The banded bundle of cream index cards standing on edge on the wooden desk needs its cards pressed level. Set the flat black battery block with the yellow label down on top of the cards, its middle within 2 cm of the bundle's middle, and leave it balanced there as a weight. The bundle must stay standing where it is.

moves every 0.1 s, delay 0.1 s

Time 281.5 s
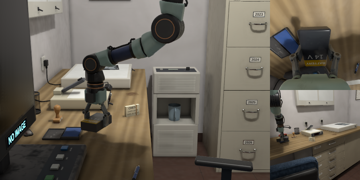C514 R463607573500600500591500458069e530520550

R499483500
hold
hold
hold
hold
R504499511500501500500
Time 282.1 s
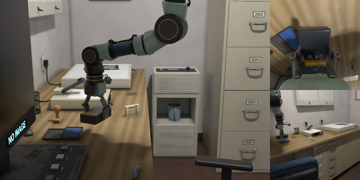C514 R463603573500600500591500458069e531520550

R508499522500503500500
R512499533500506500500
R514499539500509500500
R517499545501511500500
R518499546501512499500
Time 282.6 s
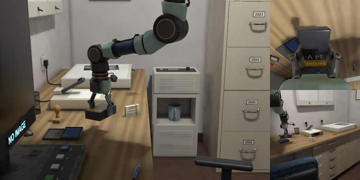C514 R468604588499600499586500449069e530519552

R518498547501513499500
R517498548501513499500
R518499547501512499500
R518499548501512500500
R518498547501512500500
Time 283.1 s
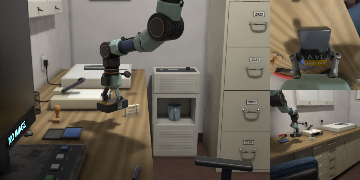C514 R478604613500600499572500431069e525518561

R517498547501512499500
R516498545501512499500
R515498543501511500500
R513498534500507500500
R509498525500504499500
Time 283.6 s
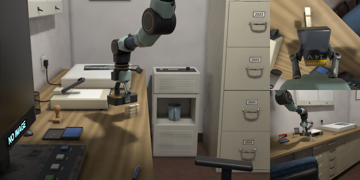C514 R487604637500600500556500417069e521514577

R504498514
R501498505501500500500
hold
hold
R505501503
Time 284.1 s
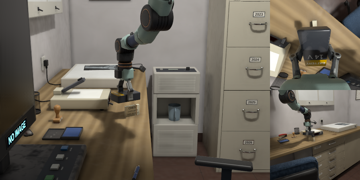C514 R489603642500600500555500416069e520512580

R512503507
R516507510
R516510510
R511512507
R506512503
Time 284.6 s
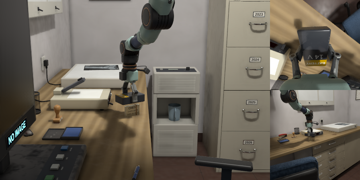C514 R496608645500600500555500416069e521510585

R501508501
R500505500
hold
hold
hold
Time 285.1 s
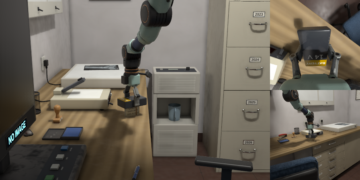C514 R496611646500600500554500416069e520509587

R500502500500499500526
hold
hold
hold
R500500500
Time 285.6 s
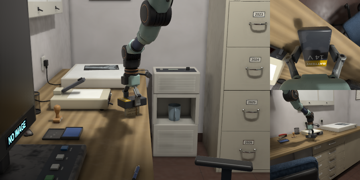C514 R496611646501600500555500417096e520509588

hold
R500495501
R500486500
R500477500
R500471499
